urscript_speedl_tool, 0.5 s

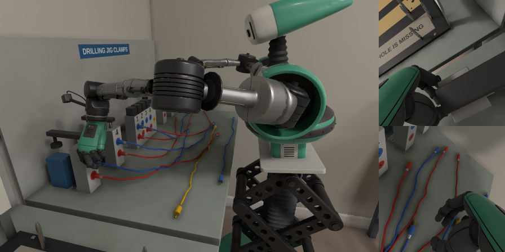R 16 304 1142, -12 96 -24, 26 26 93, 25, tips 15 27 124, 24 67 125, 6 66 125, -10 40 66, -22 39 60. L -297 346 616, 0 93 38, 18 -37 91, 7, tips 13 -38 123, 29 -61 127, 3 -59 126, -10 -43 56, -22 -41 51. Base. Camera 1310, 0 35 94, 100 0 0

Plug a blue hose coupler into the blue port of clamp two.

speedl(in_tool([0.000, 0.000, 0.000, 0.00, 0.00, 0.00]), a=5) # right
rq_move(189) # right
set_thumb([0.000, 0.000, 0.000]) # right
set_index([0.000, 0.000, 0.000]) # right
set_middle([0.000, 0.000, 0.000]) # right
set_ring([0.000, 0.000, 0.000]) # right
set_little([0.000, 0.000, 0.000]) # right
speedl(in_tool([0.000, 0.000, 0.000, 0.00, 0.00, 0.00]), a=5) # left
rq_move(183) # left
set_thumb([-0.008, 0.098, 0.041]) # left
set_index([0.009, -0.061, 0.015]) # left
set_middle([0.001, -0.060, 0.020]) # left
set_ring([0.000, 0.005, 0.014]) # left
set_little([0.000, 0.004, 0.010]) # left
set_base([0.000, 0.000, 0.000])
